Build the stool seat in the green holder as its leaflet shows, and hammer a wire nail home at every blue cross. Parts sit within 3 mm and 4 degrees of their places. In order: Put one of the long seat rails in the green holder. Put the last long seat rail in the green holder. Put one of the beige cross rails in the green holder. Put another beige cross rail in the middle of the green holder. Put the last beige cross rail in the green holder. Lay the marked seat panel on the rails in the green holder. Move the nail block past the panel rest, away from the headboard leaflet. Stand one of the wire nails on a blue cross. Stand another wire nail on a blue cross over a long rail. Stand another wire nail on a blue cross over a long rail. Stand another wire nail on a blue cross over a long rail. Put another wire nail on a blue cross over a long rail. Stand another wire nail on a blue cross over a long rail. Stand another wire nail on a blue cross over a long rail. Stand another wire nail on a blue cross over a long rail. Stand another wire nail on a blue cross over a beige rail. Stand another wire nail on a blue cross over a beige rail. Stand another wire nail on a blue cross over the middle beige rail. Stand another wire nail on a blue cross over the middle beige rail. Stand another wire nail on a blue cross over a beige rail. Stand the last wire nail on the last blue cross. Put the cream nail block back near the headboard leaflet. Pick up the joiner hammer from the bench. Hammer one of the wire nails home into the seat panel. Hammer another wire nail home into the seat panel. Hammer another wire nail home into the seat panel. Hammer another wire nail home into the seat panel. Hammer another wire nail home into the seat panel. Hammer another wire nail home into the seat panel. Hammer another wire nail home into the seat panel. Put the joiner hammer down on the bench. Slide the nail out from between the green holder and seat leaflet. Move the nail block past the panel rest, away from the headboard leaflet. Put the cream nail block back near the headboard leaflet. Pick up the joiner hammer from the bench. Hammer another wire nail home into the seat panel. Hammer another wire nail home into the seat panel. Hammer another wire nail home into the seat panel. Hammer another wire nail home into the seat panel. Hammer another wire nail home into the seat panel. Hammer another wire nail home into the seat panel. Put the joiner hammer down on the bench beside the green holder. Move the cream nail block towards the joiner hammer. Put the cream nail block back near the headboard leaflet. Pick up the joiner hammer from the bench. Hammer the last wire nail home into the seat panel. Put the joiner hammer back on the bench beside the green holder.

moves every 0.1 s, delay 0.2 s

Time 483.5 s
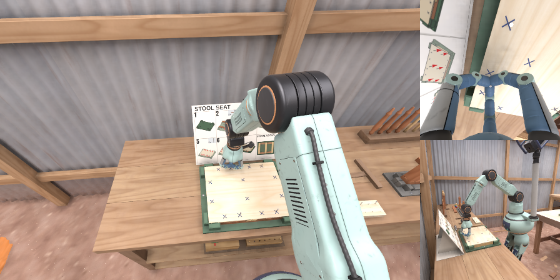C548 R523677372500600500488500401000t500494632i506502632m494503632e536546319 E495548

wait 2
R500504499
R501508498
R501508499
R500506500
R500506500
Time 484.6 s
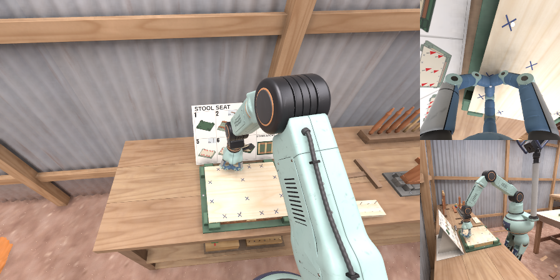C548 R523680372500600500489500401000t500494631i506502632m494503632e536548321 E495548

R500510500
hold
hold
hold
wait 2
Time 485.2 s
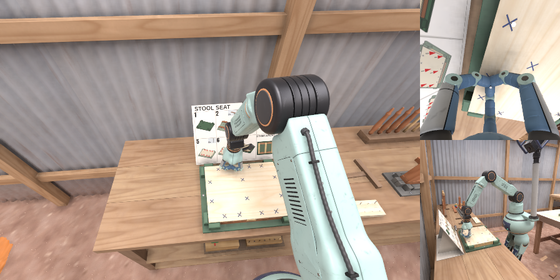C548 R523680373500600500489500401000t500494631i506502631m494503631e536549321 E495548

R500511500
hold
R500512501
R500513501
Rt500516487m521487478
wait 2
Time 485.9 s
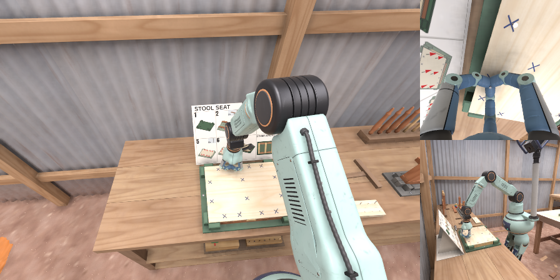C548 R523681373500600501489500401000t500495630i506503630m495503630e536549321 E495548

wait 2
R500512499
R500513499
R500514499
hold
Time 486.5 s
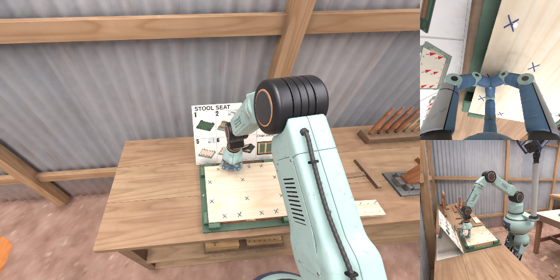C548 R523681373500600501489501401000t500495630i506503630m495503630e536549322 E495548

R500515499i477488478
hold
hold
hold
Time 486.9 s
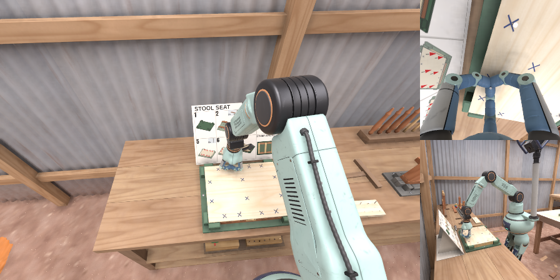C548 R523681373500600501489501401000t500495630i506503630m495504630e536549322 E495548

hold
hold
hold
hold
hold
R500516499
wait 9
R500517499
hold
Rt500515488
hold
hold
hold
hold
hold
hold
hold
R500517499
hold
R500518500
hold
hold
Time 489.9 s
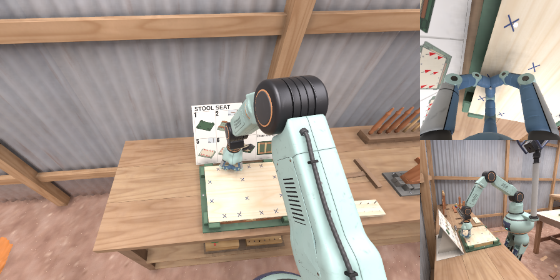C548 R523681373500600501489501401000t500495629i506503629m495504629e536549322 E495548

Rm521487479
hold
hold
hold
